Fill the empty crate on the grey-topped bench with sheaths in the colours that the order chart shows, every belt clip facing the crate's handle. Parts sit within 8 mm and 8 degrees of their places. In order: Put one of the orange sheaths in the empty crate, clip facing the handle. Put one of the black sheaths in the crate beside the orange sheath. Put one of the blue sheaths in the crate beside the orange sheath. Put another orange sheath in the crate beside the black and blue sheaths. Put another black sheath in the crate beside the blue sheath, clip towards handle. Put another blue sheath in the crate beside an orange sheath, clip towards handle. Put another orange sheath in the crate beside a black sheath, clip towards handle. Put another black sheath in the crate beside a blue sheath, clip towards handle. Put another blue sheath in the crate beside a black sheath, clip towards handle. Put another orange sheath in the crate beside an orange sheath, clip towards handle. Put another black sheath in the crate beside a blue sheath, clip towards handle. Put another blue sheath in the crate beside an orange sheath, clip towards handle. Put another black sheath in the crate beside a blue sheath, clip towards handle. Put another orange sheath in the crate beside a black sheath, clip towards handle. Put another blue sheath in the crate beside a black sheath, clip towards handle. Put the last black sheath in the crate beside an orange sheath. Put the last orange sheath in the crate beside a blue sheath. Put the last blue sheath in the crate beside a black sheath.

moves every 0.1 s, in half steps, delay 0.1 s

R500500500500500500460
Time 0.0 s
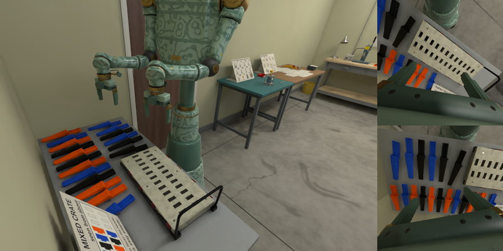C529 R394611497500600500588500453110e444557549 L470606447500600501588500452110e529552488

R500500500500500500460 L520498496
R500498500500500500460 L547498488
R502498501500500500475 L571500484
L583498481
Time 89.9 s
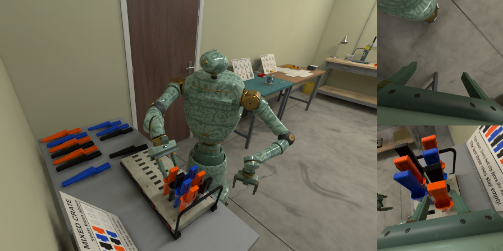C529 R492642394539579453423500436052e463615490 L597726454500600501593500462110e656651491

R488492512501498503500
R466482531501492507500
R444482545500486513500e450500523
R432490553502480521500e446498528
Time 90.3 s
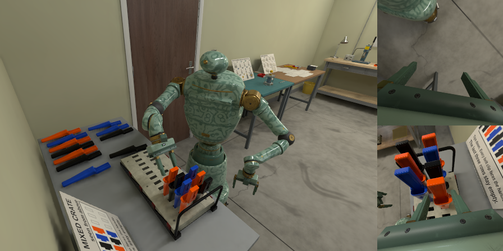C529 R489640397538580454425498434052e459615491 L597726454500600501593500462110e656651491

R426500556504476526500e443492529
R424506556503474528500e444490532
R422510555504474526500
R422512555504474526500
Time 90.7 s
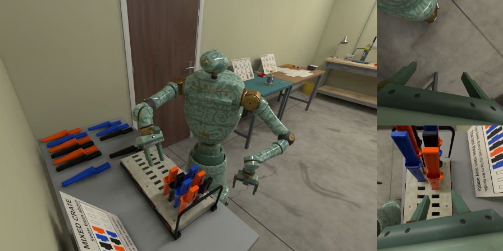C529 R473640408530587461438486422052e446614498 L597726454500600501593500462110e656651491

R422514555504474526500
R421514552504474526500
R421514552504474526500
R421516552503474528500
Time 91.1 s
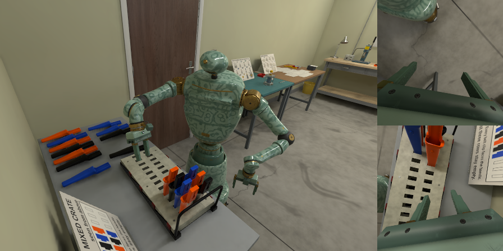C529 R455643420519592467458477412052e435612507 L597726454500600501593500462110e656651491

R422518550503476528500e463498543
R423518548504476526500
R422520550504476526500
R422520550504476526500
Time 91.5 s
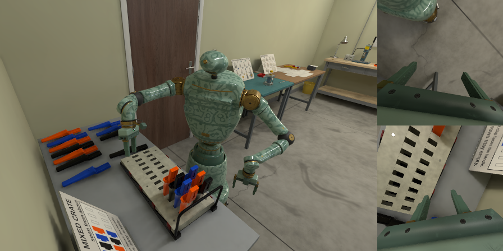C529 R438647431506596471482472406052e426611517 L597726454500600501593500462110e656651491

R423520548504476526500
R423520548504474526500
R423520548502476525500
R424520547502476525500
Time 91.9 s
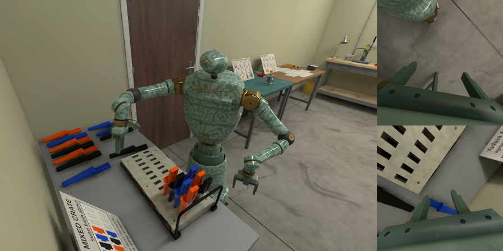C529 R420652441492596473506473404052e419610528 L597726454500600501593500462110e656651491

R424522547504476526500
R425524545503476528500
R424524547501476527500
R424524547502476525500
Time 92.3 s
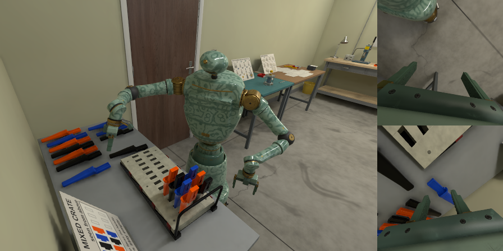C529 R403657451478593471529478407052e414610540 L597726454500600501593500462110e656651491

R425526545504476526500
R425526543503476528500
R427528544501476527500
R430530543500476524500
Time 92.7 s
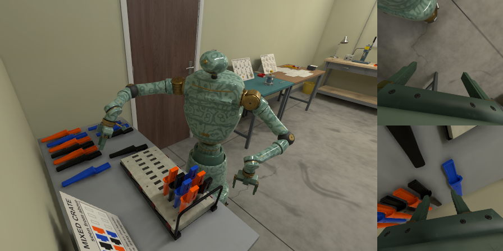C529 R386663461466588467550488414052e412612551 L597726454500600501593500462110e656651491

R437534537501478522500
R449536530502482519500
R467528520500488513500
hold
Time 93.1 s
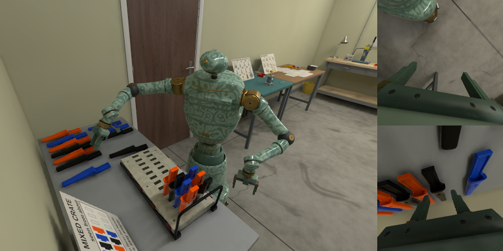C529 R372671469457582462565498424052e411613560 L597726454500600501593500462110e656651491

R499500502
R502500501
hold
R499518502
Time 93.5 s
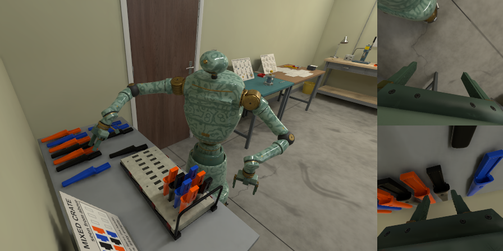C529 R370672470456581461567500425052e411614561 L597726454500600501593500462110e656651491

R501550503
R502564501
R500552500
R502530501500500500492
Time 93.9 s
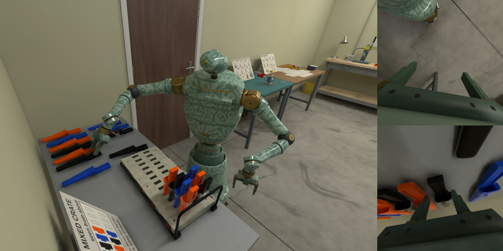C529 R370682471456581461566500425052e412617560 L597726454500600501593500462110e656651491

R502512501
R500504500
hold
hold
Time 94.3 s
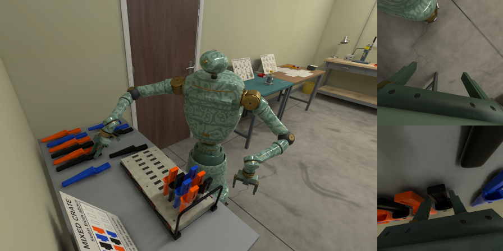C529 R370686470456581461566500425044e412619559 L597726454500600501593500462110e656651491

R501498503500500500460
R501498503500500500460
R500498500500500500490
R500498500500500500490
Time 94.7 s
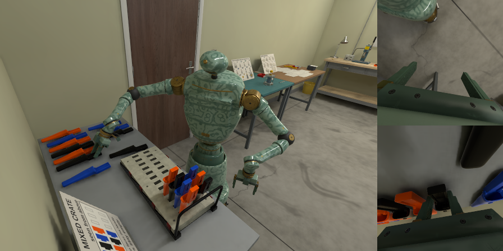C529 R370686471456581461567500425035e412619559 L597726454500600501593500462110e656651491

R500494500500500500490
R502468501499502497500
R506440501499506493500
R518424495499514484500
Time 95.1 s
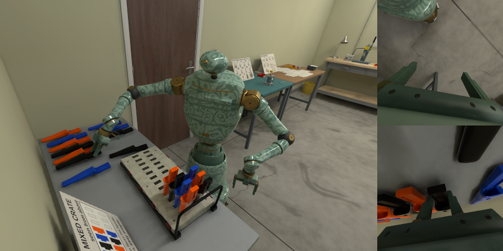C529 R370681471457581461565499424035e412618559 L597726454500600501593500462110e656651491

R532420488499522478500
R547422480499526473500
R563428472497526472500
R580438464499524473500
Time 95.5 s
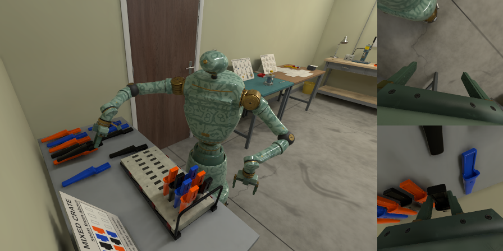C529 R379665467466588466551487415035e411612558 L597726454500600501593500462110e656651491

R591448460499524473500
R597456456498524475500
R598462454498524475500
R600464455498524475500
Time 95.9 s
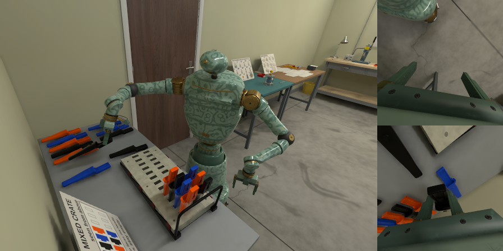C529 R399654458477593471530478407035e412609548 L597726454500600501593500462110e656651491

R600464455498524475500
R600464455496522474500
R600466455496522474500e521504444
R597466456498524475500
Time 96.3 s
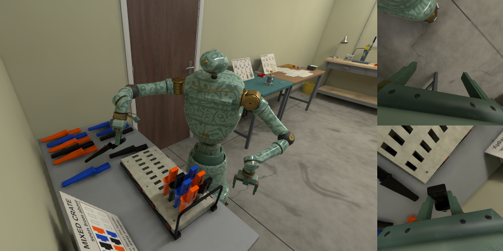C529 R421646448491596472508473404035e415607536 L597726454500600501593500462110e656651491

R600466455498524475500
R600466455496522474500
R600468455496522474500
R600468455498524475500
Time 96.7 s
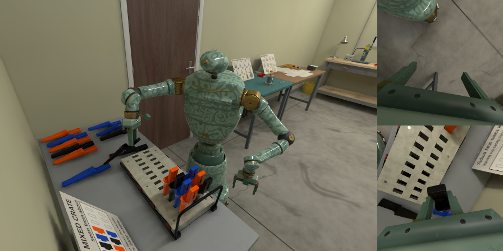C529 R443639438504596472485472405035e421607523 L597726454500600501593500462110e656651491

R600470453498524475500
R600470455496524474500e545512446
R600472455496524474500e548516447
R599476453496524474500e552510449
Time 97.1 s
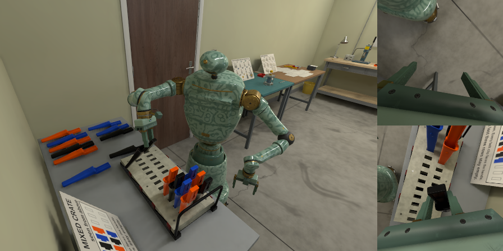C529 R465632428517593469462477410035e431608510 L597726454500600501593500462110e656651491

R599476451496524474500e557512451
R599480451496524474500
R598484448496524474500
R590486451496524476500
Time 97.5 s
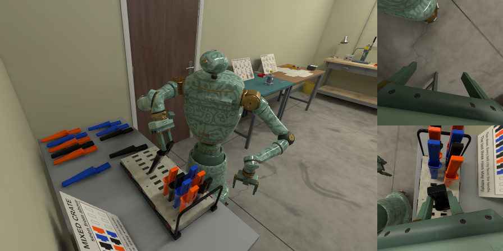C529 R488628417529588463442486420035e444610499 L597726454500600501593500462110e656651491

R580490455496524476500
R559496461496526474500e536516483
R538500469496524476500
R516500483496514485500
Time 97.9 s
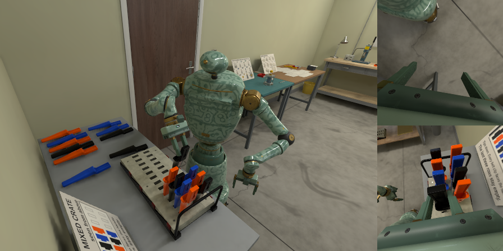C529 R504626408538581456426498433035e456612492 L597726454500600501593500462110e656651491

R504498495
hold
hold
R507516490500502500500
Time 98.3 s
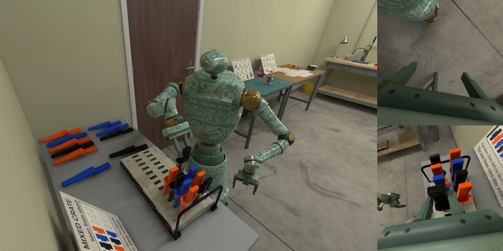C529 R505626406540579453423500436035e457615492 L597726454500600501593500462110e656651491

R515532482500502500505
R512530488
R503522497
R499522502
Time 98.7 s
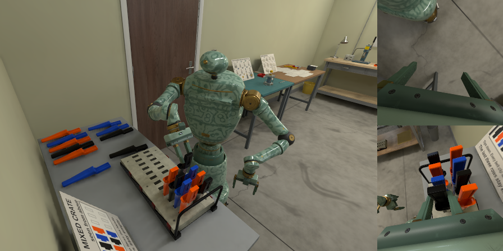C529 R507632404539579453423500436035e460617491 L597726454500600501593500462110e656651491

R496528505
R496532505
R495532506
R498526505
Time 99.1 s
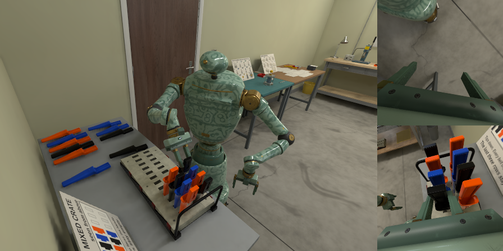C529 R506639404539579453423500436035e459621492 L597726454500600501593500462110e656651491

R498518504e492506507
R498510504e491498505
hold
hold
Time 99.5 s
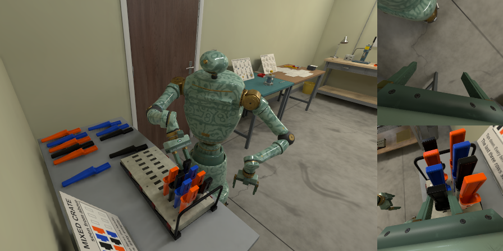C529 R506642405539578452423500436035e457623494 L597726454500600501593500462110e656651491

hold
R500506500502500501517
hold
hold
hold
